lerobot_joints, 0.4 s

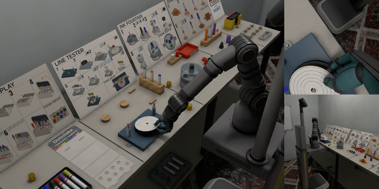R joints -60 16 -6 122 -29 32 -109, 362 267 899, 85 8 -53, -52 -9 -85, 1, tips 13 34 103, 19 49 104, 4 48 104. Torso joints 531. Base. Camera -266 1132 1920, 50 -61 -62, -78 -63 -1
{"j1.pos": -60.0, "j2.pos": 15.7, "j3.pos": -6.2, "j4.pos": 122.2, "j5.pos": -29.0, "j6.pos": 32.1, "j7.pos": -109.3, "grip.pos": 2, "thumb_x.pos": 12.6, "thumb_y.pos": 34.3, "thumb_z.pos": 102.7, "index_x.pos": 19.4, "index_y.pos": 48.7, "index_z.pos": 104.5, "middle_x.pos": 4.0, "middle_y.pos": 47.6, "middle_z.pos": 103.7, "t1.pos": 531.3, "forward.pos": 0.0, "left.pos": 0.0, "turn_left.pos": 0.0}

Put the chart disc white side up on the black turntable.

{"j1.pos": -56.2, "j2.pos": 14.2, "j3.pos": -3.2, "j4.pos": 121.9, "j5.pos": -20.9, "j6.pos": 34.3, "j7.pos": -116.4, "grip.pos": 29, "thumb_x.pos": 12.6, "thumb_y.pos": 23.2, "thumb_z.pos": 104.5, "index_x.pos": 20.4, "index_y.pos": 56.7, "index_z.pos": 105.4, "middle_x.pos": 5.2, "middle_y.pos": 59.4, "middle_z.pos": 105.2, "t1.pos": 531.3, "forward.pos": 0.0, "left.pos": 0.0, "turn_left.pos": 0.0}
